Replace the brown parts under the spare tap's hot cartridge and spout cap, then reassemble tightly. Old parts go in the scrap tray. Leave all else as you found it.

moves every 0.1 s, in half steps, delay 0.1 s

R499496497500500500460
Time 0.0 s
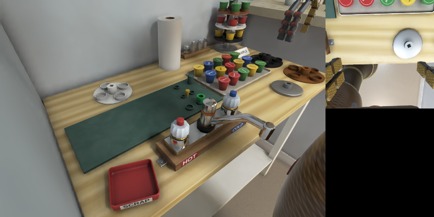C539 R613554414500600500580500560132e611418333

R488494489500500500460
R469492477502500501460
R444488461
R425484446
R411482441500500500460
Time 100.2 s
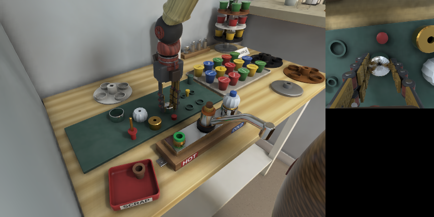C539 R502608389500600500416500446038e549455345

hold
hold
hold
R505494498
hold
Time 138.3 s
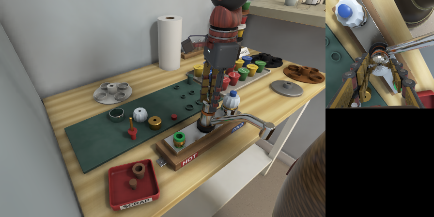C539 R532581358500600500502500400039e576424318

R503498499500568500500
R503498499500526500500
hold
hold
R503498499500500500510
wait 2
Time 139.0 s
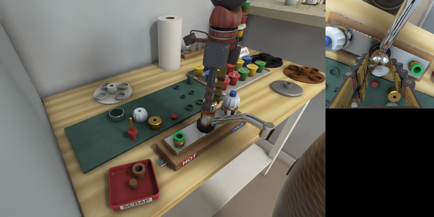C539 R532581358500600500452500412039e576425318

hold
hold
hold
hold
hold
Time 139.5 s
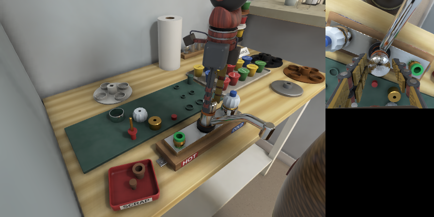C539 R532581357500600500452500412049e576425318

R504496500499492502500
R503496499499456502500
R503496499500416500500
R503496499502394501500
R503496499502388501500
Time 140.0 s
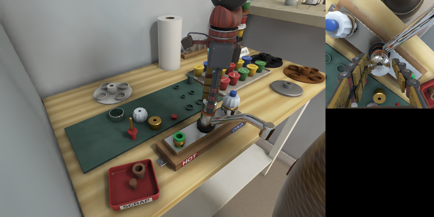C539 R532581357500600500501500400049e576425318

R504498500500388500500
R504498500500390500500
R503498499500390500500
R503496499500390500500
R503496499500390500500
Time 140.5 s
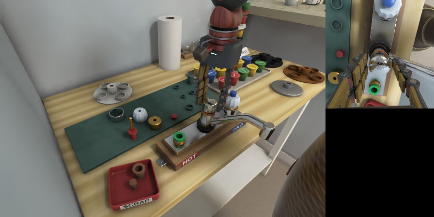C539 R532581357500600500579500439049e576425318

R503496499500390500500
R504498500502388501500
R504498500502388501500
R504496500500390500500
R503496499500390500500
